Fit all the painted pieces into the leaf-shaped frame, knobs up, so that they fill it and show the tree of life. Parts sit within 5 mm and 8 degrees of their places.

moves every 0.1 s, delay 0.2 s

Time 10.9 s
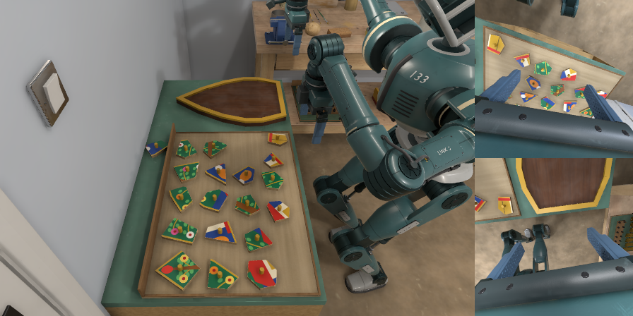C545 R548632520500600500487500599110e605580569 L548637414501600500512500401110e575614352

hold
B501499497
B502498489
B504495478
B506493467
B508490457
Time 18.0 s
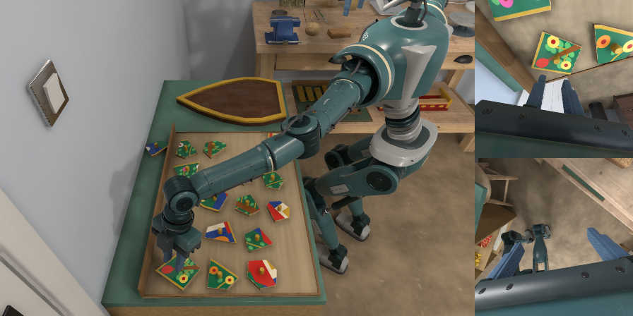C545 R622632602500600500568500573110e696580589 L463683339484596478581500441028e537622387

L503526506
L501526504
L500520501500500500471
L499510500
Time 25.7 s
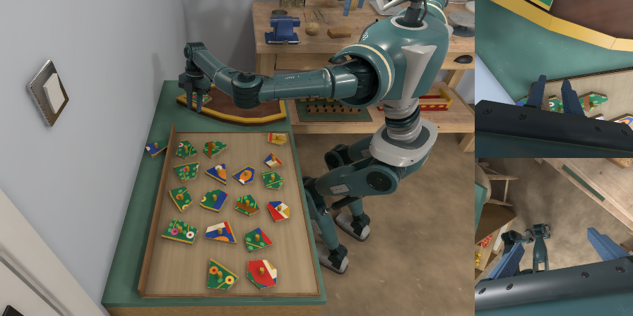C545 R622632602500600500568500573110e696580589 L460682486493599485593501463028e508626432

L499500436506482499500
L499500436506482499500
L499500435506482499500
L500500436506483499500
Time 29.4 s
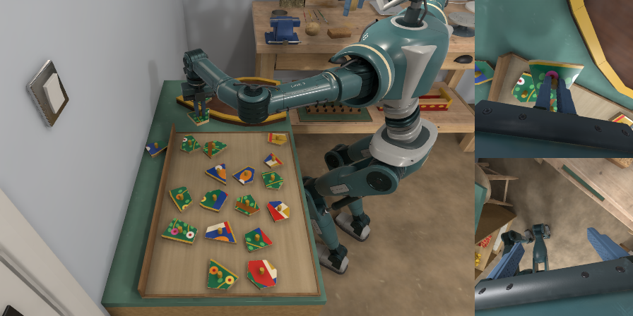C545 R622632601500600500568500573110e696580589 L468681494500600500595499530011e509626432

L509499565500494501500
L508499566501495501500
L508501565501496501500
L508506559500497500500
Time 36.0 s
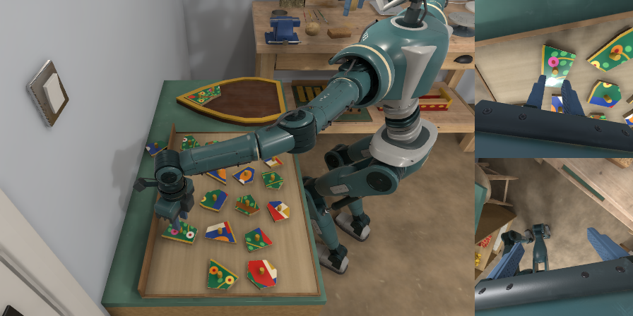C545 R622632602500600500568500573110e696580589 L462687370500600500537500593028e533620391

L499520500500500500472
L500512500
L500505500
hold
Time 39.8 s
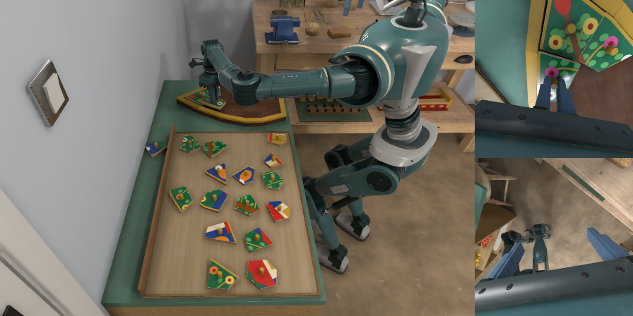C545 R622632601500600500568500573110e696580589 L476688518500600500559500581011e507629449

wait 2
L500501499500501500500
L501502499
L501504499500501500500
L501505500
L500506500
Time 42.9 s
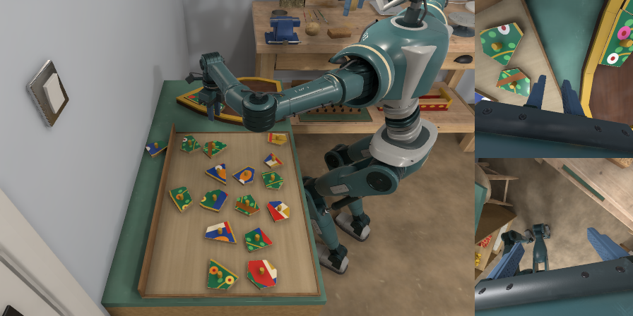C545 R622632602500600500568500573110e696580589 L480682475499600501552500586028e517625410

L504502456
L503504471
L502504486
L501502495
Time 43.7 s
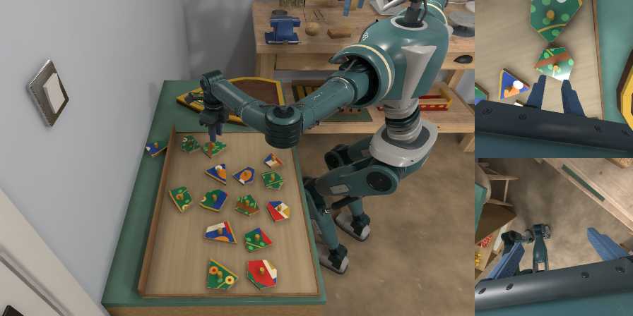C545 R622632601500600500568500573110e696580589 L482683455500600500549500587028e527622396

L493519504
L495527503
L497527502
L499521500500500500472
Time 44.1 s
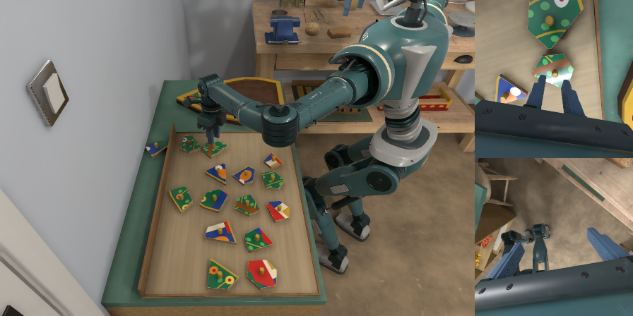C545 R622632601500600500568500573110e696580589 L479690457500600500548500588028e525623399

L500511500
L500505500
hold
hold
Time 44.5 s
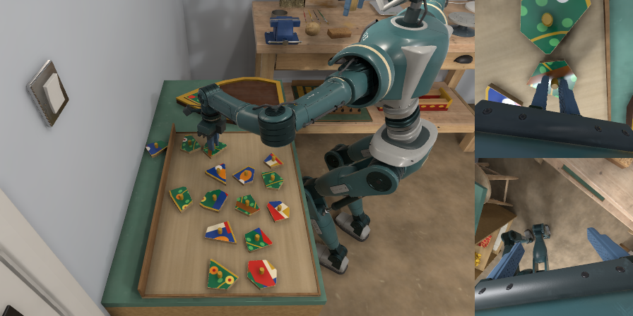C545 R622632601500600500568500573110e696580589 L479696457500600500548500588012e524624400

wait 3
L500493501
L500484503
L501471512
L502464524500503500500
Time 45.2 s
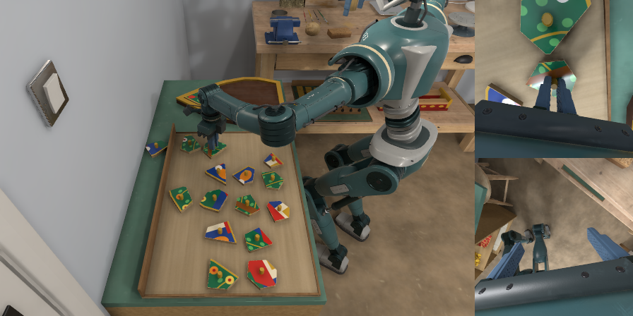C545 R622632601500600500568500573110e696580589 L479694457500600500548500588011e524624400

L504470539500514500500
L505483549500527500500e478501531
L505492553499537500500
L505497552500540500500
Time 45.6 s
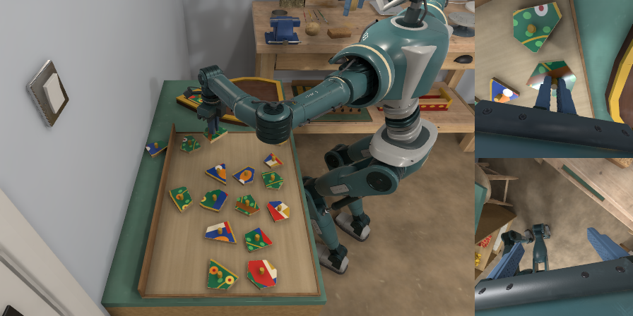C545 R622632601500600500568500573110e696580589 L480682469500600500559500581011e519624408

L505500551500542500500
L505500552500543501500
L505499552500543501500
L505500551501543500500e489501543
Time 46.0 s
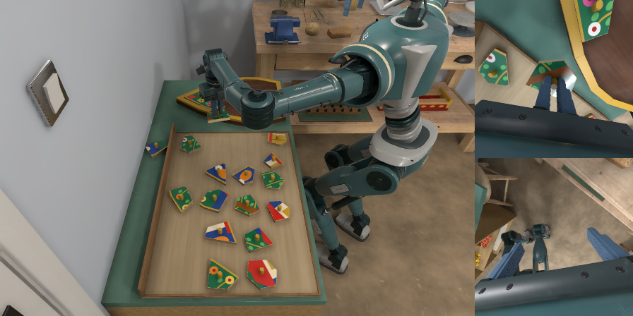C545 R622632601500600500568500573110e696580589 L482681494500600499596500527011e510626425

L505500550501542500500e491498545
L505501551500540501500
L506507550500530501500
L505513545500518500500
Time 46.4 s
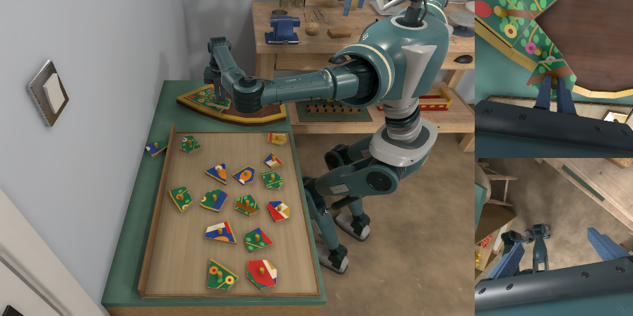C545 R622632601500600500568500573110e696581589 L484681512500600500596500474011e507626444

L503518528500508500500
L501517513
L500511502
hold
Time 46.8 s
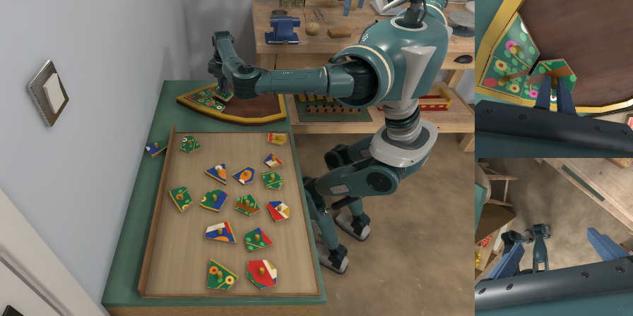C545 R622632602500600500568500573110e696580589 L486687528500600499587500451011e507629457

hold
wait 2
L499500500
L499501500
L500503500
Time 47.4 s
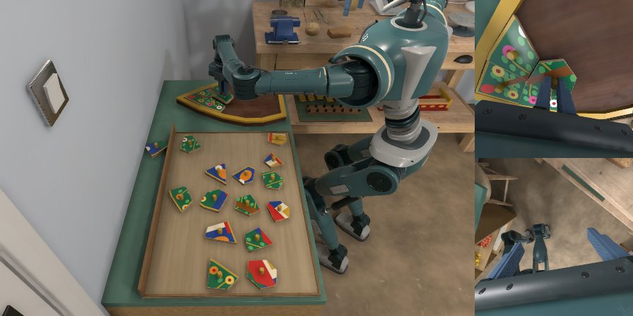C545 R622632601500600500568500573110e696580589 L486688528500600499587500451011e507629457

L500505500
L500506500
L500507500
L499507500
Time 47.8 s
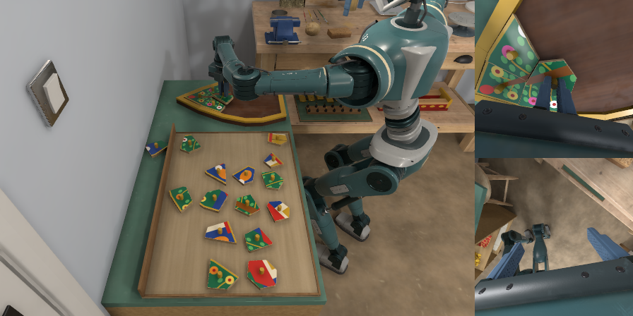C545 R622632601500600500568500573110e696580589 L486690528500600499587500451011e507630457

L498505500
L498503500
L499502500
hold
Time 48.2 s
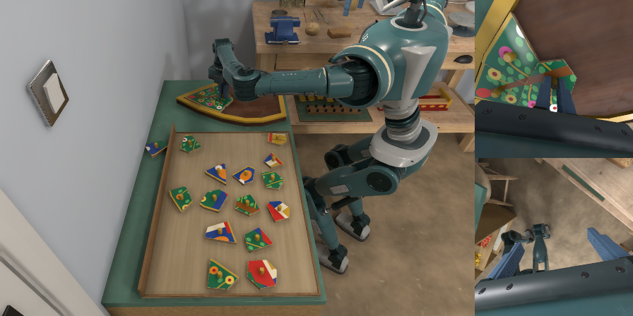C545 R622632602500600500568500573110e696580589 L485692528500600499587500452011e507631457

hold
hold
L500500500500499500517
hold
hold
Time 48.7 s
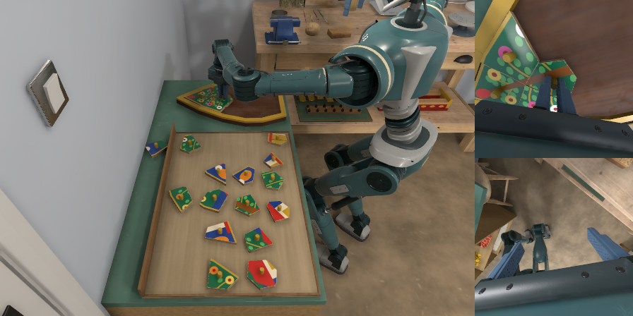C545 R622632601500600500568500573110e696580589 L485693528500600499588500452011e507631457

hold
hold
hold
L499496500
L499489499
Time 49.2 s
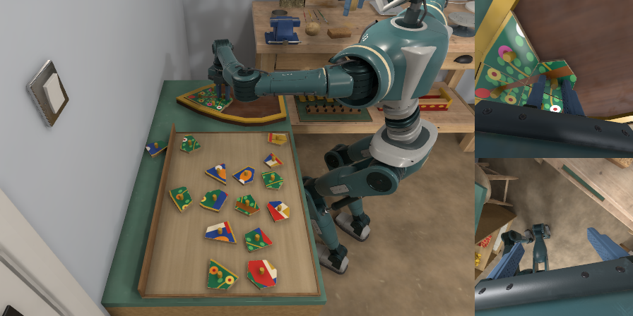C545 R622632601500600500568500573110e696580589 L485693528500600499588500452028e507631457

L496481491
L491474477500499500500
L485476463501495500500
L481487450501490500500
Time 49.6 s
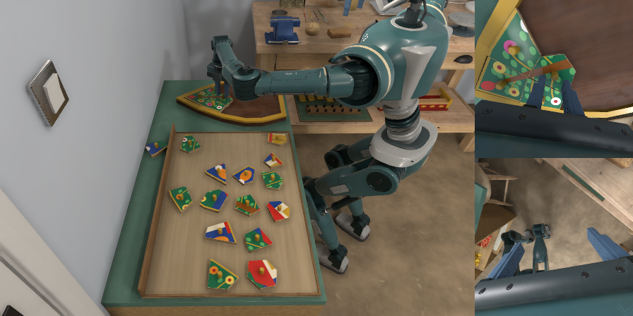C545 R622632602500600500568500573110e696580589 L483685524500600499588500453028e507628453

L478497443500487500500
L476500441499485499500
L476500441500485499500
L476500441500485500500
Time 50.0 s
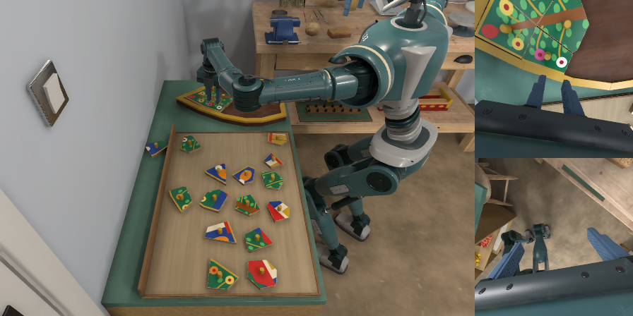C545 R622632601500600500568500573110e696580589 L475682502500600500595500468028e508627435

L477500442500485500500
L477500441500485500500
L477501443500486500500
L479501447500488500500e510495478
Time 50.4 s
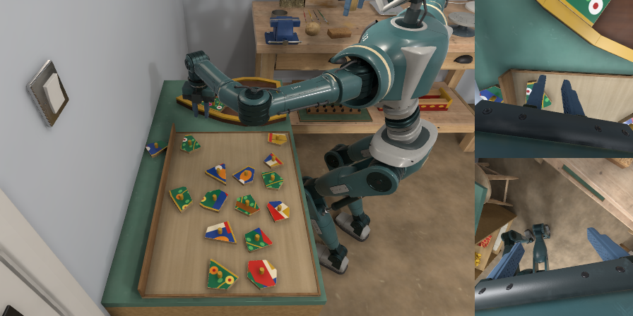C545 R622632602500600500568500573110e696580589 L465682477500600500599500490028e513626419

L483501458499492500500e508493484
L489503472e505496491
L495504487500499500500e502500496
L498502495e501500498
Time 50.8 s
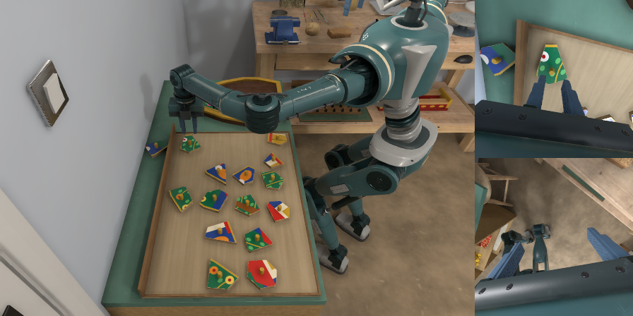C545 R622632601500600500568500573110e696580589 L458682459500600500600500502028e516624412

Le500500500
hold
hold
hold
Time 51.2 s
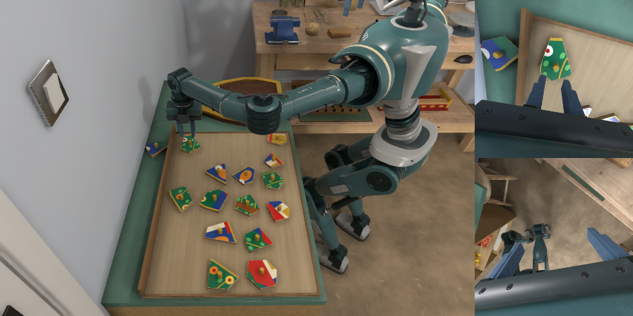C545 R622632601500600500568500573110e696580589 L457683458500600500600500503028e516624411

L500504504
L500509507
L500519508
L499527506
L500527503
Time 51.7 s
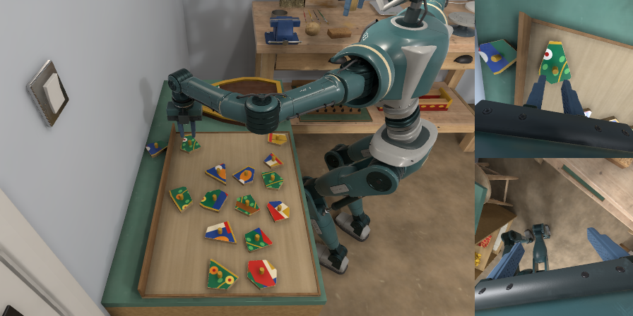C545 R622632602500600500568500573110e696580589 L457687460500600500600500502028e515625413

L500522501500500500472
L500512500
hold
hold
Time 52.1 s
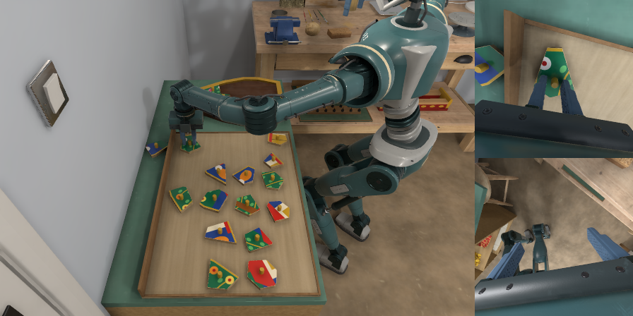C545 R622632601500600500568500573110e696580589 L457696461500600500600500503012e515627415

hold
hold
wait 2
L500492500
L501482503
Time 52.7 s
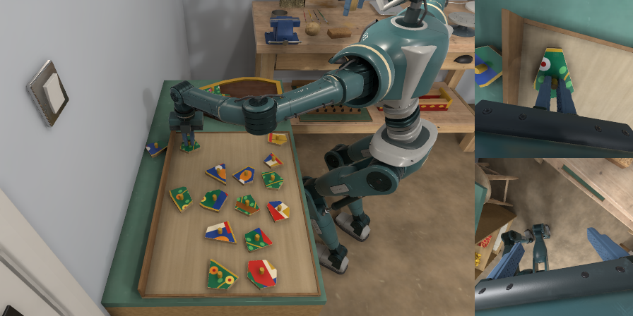C545 R622632601500600500568500573110e696580589 L457696461500600500600500503011e515627415

L505469514
L511462528
L517469545500498500500
L522484556500495500500
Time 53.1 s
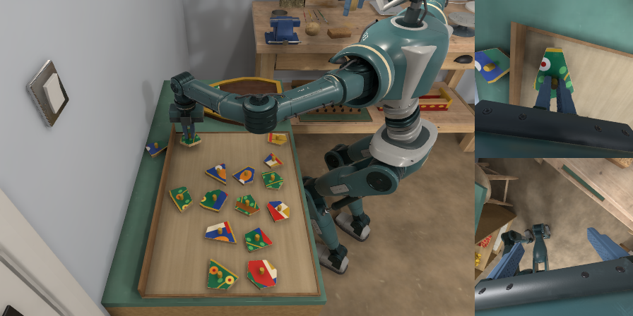C545 R622632601500600500568500573110e696580589 L460683469500600500600500503011e514625415

L524495563500493500500
L525498564500492500500
L524499563500492500500
L524500563500492500500
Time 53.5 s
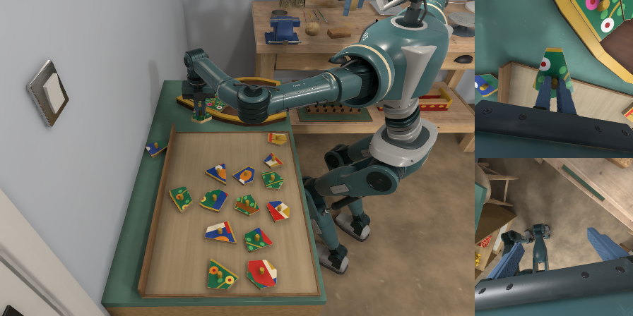C545 R622632602500600500568500573110e696580589 L470681494500600500599500513011e509626428

L524500564501492500500e493499548
L525500563501492500500
L525500563501492500500
L524501562500493500500
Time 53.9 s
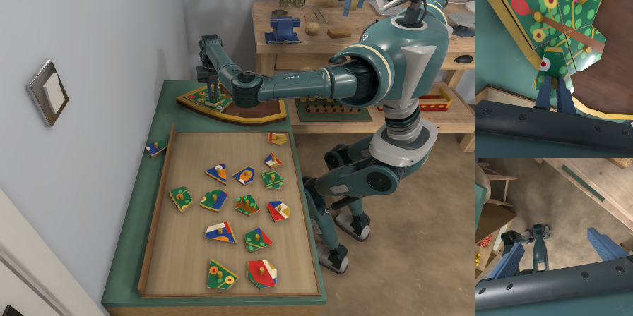C545 R622632601500600500568500573110e696580589 L479681518500600500597500523011e506626448

L522506558500495500500
L520512550501497500500
L512518530
L505518513
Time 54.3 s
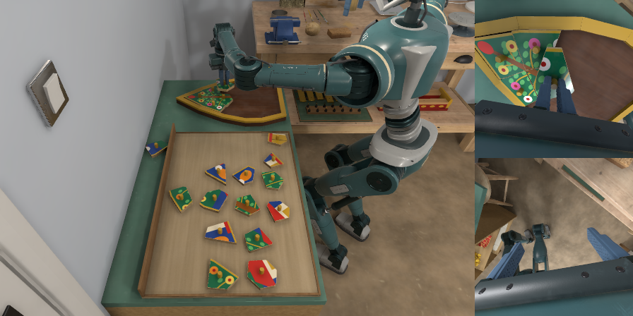C545 R622632602500600500568500573110e696580589 L488683542500600500595500531011e509628470

L500512503
hold
hold
hold
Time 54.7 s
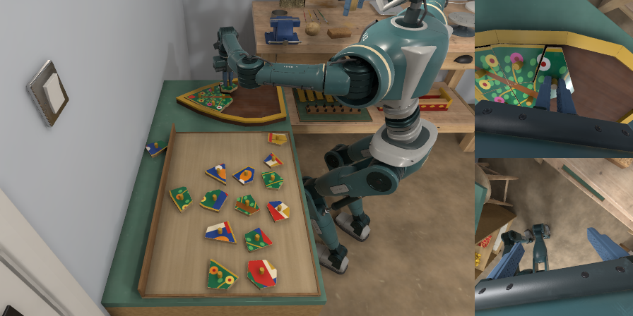C545 R622632602500600500568500573110e696580589 L489688546500600501595500531011e510630473

L500501500500499500500
L501503501
L501505501500499500500
L500505500
L500506500
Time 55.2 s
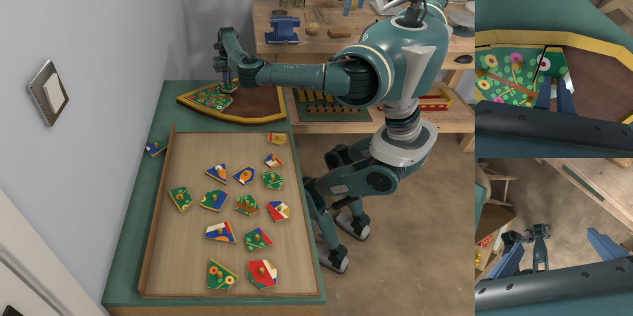C545 R622632602500600500568500573110e696580589 L490689546500600500595500532011e511631474

L499507500
L499507500
L498505499
L498503500
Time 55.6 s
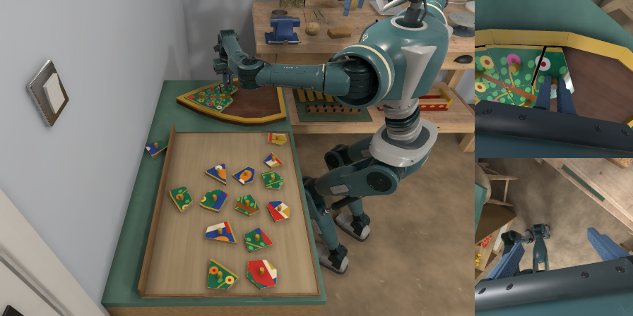C545 R622632601500600500568500573110e696580589 L489692546500600501595500533011e511632474

L498502500
hold
hold
L500501500500500500517
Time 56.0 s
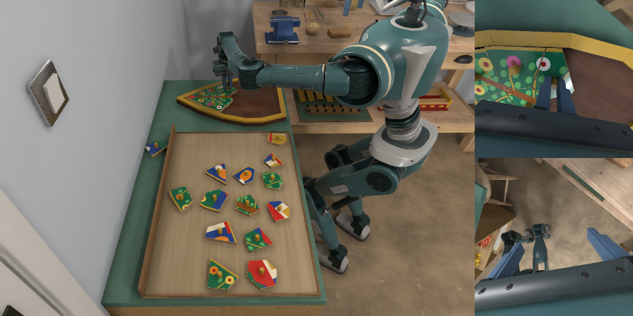C545 R622632601500600500568500573110e696580589 L489693546500600500595500533011e511632474

hold
hold
hold
hold
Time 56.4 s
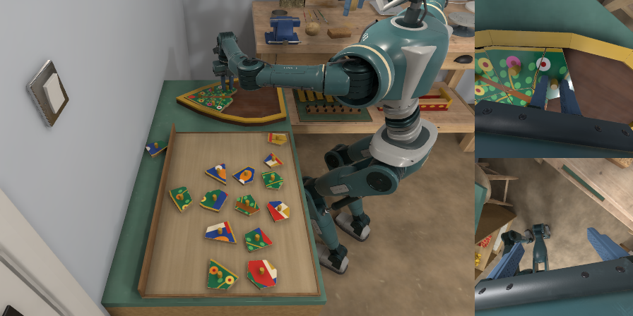C545 R622632601500600500568500573110e696580589 L489693546500600500595500533028e511632474

hold
L500495499
L500487498
L500478488
L500472472
L500476454
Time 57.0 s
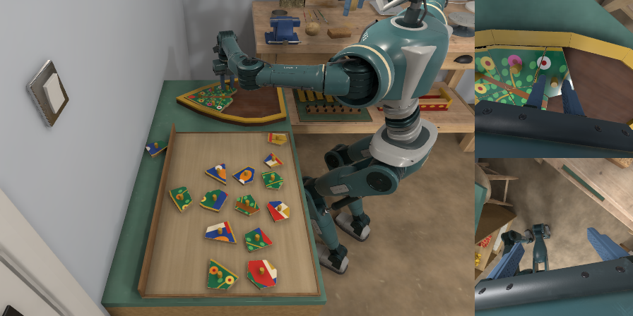C545 R622632602500600500568500573110e696580589 L489690545500600501595500533028e510630472

L500488441499499500500
L500497434
L501500431
L501501431500499499500
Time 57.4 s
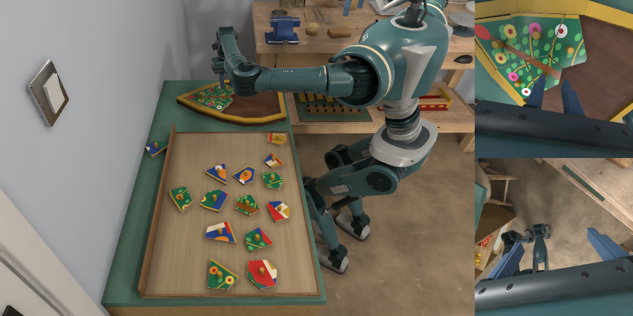C545 R622632601500600500568500573110e696580589 L489682525499600500594501533028e506627448

L501501431
L501501431
L501501431499499499500
L501501432
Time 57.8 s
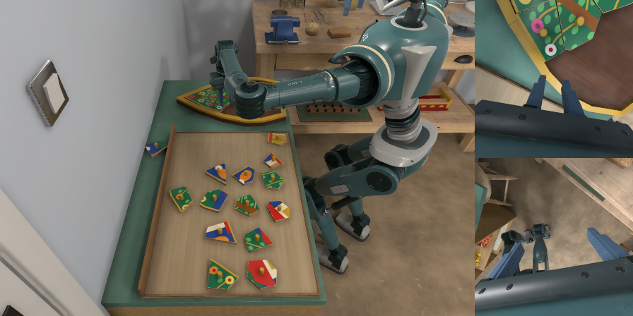C545 R622632601500600500568500573110e696580589 L489681496499600501594500534028e512626421

L500501433
L500501432499499500500
L500501432
L501501432500499500500
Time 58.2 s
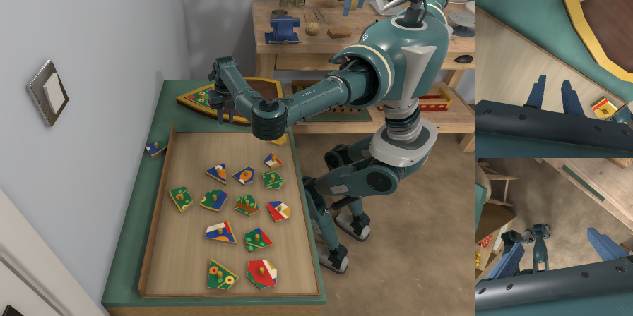C545 R622632602500600500568500573110e696580589 L490682464499600500593500535028e525622398

L501500432
L500500431500499500500e541492471
L500500433
L500501433499499500500
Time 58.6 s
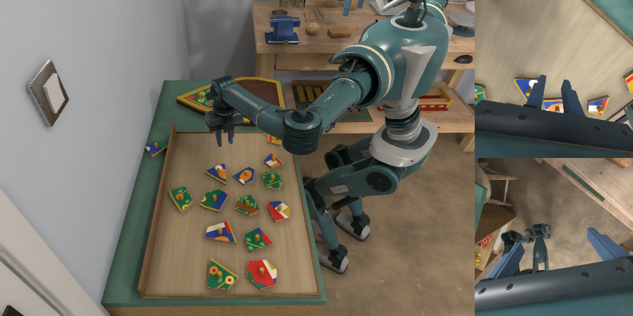C545 R622632601500600500568500573110e696580589 L490682439499600500593500536028e543617383

L501501432
L500500432499499500500
L500500432e526498491
L500500433500499500500e522502493
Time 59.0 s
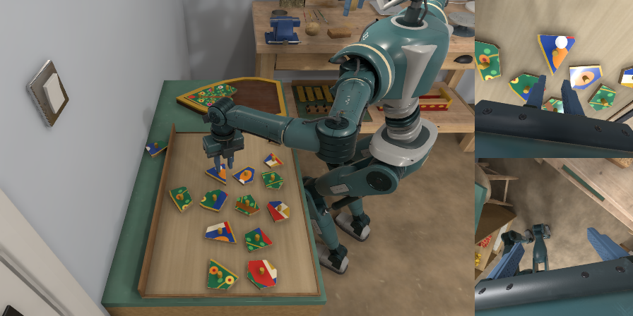C545 R622632602500600500568500573110e696580590 L490682411499600500593501537028e558614377

L501500433500499500500e516503495
L501500432499499500500
L500500432499499500500
L500501433499499500500
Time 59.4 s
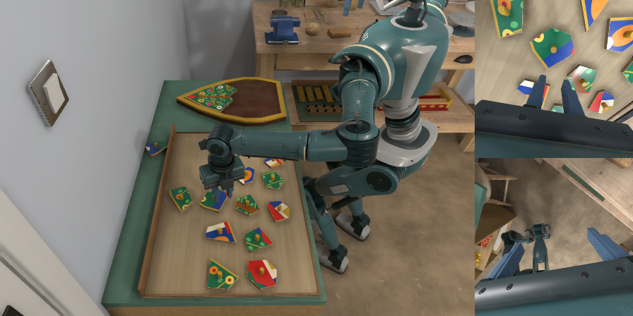C545 R622632601500600500568500573110e696580589 L491682379499600500592500539028e565615374

L500501432e492507502
L500500434
L499500438499500500500
L499501449
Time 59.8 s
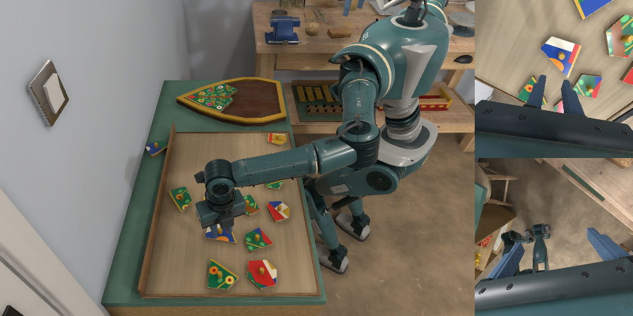C545 R622632601500600500568500573110e696580589 L491682354500600501592500540028e562617375

L499503467
L499503483
hold
hold
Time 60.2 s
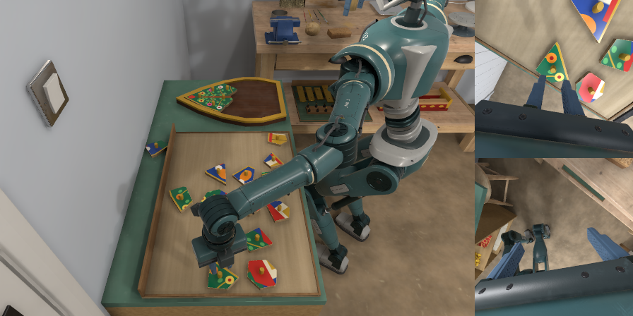C545 R622632601500600500568500573110e696580589 L492683336499600501592500540028e552620379

hold
L500500500
L499502502
L498505506
